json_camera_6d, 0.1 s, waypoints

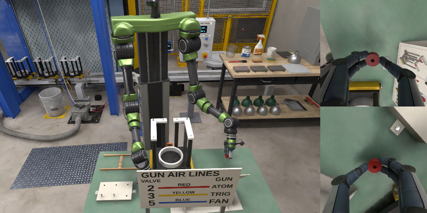R -72 507 1370, 1 82 57, -69 -41 60, 23, tips 0 -20 144, 12 20 146, -12 21 146. L 449 329 1449, 2 83 56, -8 56 -82, 23, tips 0 20 145, 12 -20 146, -12 -21 146. Base. Camera 1221, -2 -83 -56
{"right": {"position": [-0.072, 0.507, 1.370], "rotation": [-0.727, 0.395, -0.561, -0.686, -0.406, 0.604], "gripper": 0.023, "thumb": [0.000, -0.020, 0.144], "index": [0.012, 0.020, 0.146], "middle": [-0.012, 0.021, 0.146]}, "left": {"position": [0.449, 0.329, 1.449], "rotation": [0.997, 0.030, -0.074, -0.078, 0.561, -0.824], "gripper": 0.023, "thumb": [0.000, 0.020, 0.145], "index": [0.012, -0.020, 0.146], "middle": [-0.012, -0.021, 0.146]}, "base": [0.000, 0.000, 0.000]}

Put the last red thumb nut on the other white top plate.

{"right": {"position": [-0.072, 0.479, 1.351], "rotation": [-0.728, 0.396, -0.560, -0.686, -0.399, 0.609], "gripper": 0.008, "thumb": [0.000, -0.007, 0.140], "index": [0.012, 0.007, 0.142], "middle": [-0.012, 0.010, 0.142]}, "left": {"position": [0.449, 0.329, 1.449], "rotation": [0.996, 0.035, -0.083, -0.088, 0.558, -0.825], "gripper": 0.009, "thumb": [0.000, 0.006, 0.139], "index": [0.012, -0.007, 0.142], "middle": [-0.012, -0.008, 0.142]}, "base": [0.000, 0.000, 0.000]}
